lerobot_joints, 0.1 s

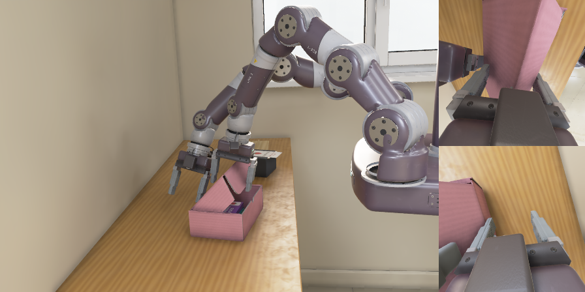R joints -14 70 -12 73 33 35 -100, 623 17 83, 21 37 -90, 98 -7 20, 79. L joints -25 39 5 101 -11 26 -55, 482 10 127, 19 0 -98, -98 0 -19, 94. Torso joints 752. Base. Camera 109 1171 554, 32 -91 -25, -95 -31 -6
{"right_j1.pos": -13.6, "right_j2.pos": 70.5, "right_j3.pos": -11.8, "right_j4.pos": 73.3, "right_j5.pos": 33.0, "right_j6.pos": 34.5, "right_j7.pos": -99.9, "right_grip.pos": 84, "left_j1.pos": -25.5, "left_j2.pos": 38.9, "left_j3.pos": 4.9, "left_j4.pos": 101.1, "left_j5.pos": -11.3, "left_j6.pos": 25.7, "left_j7.pos": -54.8, "left_grip.pos": 100, "t1.pos": 752.0, "forward.pos": 0.0, "left.pos": 0.0, "turn_left.pos": 0.0}

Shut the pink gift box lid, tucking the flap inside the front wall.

{"right_j1.pos": -13.6, "right_j2.pos": 70.4, "right_j3.pos": -11.8, "right_j4.pos": 73.5, "right_j5.pos": 33.2, "right_j6.pos": 34.2, "right_j7.pos": -100.2, "right_grip.pos": 85, "left_j1.pos": -26.7, "left_j2.pos": 34.9, "left_j3.pos": 6.0, "left_j4.pos": 105.0, "left_j5.pos": -16.0, "left_j6.pos": 23.0, "left_j7.pos": -49.3, "left_grip.pos": 100, "t1.pos": 751.9, "forward.pos": 0.0, "left.pos": -0.1, "turn_left.pos": 0.0}
